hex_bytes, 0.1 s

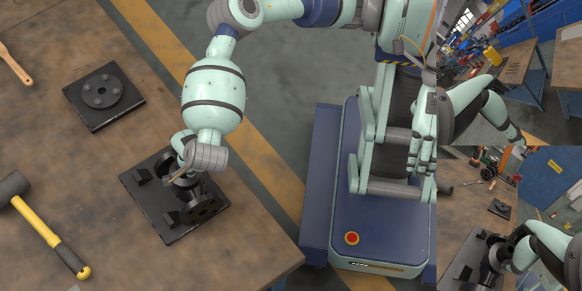R -121 1283 697, -2 100 -1, -39 1 92, 27, tips 14 26 124, 24 70 126, 5 66 125, -10 43 56. L 335 1152 668, 0 100 0, 17 0 98, 96, tips 15 12 123, 21 -106 124, 4 -106 125, -13 -107 122. Camera 2290, -3 86 50, 100 4 0

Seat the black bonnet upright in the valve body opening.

8008008007FD80483EB588007EC80080180D80080080D800800800800800800800800800800000800800800800800800800800800800800800
